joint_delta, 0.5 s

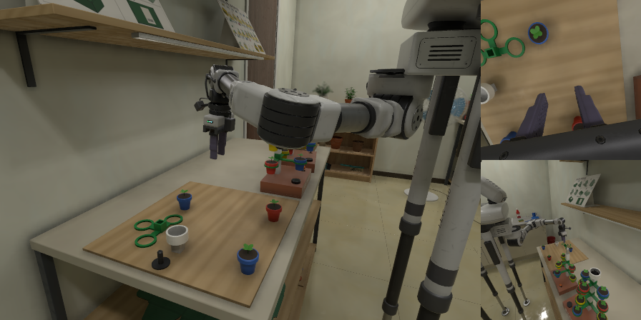R joints -63 92 79 114 87 96 -50, 701 50 205, 8 -1 -100, -1 -100 1, 40. Torso joints 643. Base. Camera 329 758 434, 37 -88 -30, -92 -39 1

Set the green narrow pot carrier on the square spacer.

R488460563334551477684500 T498 B500500500
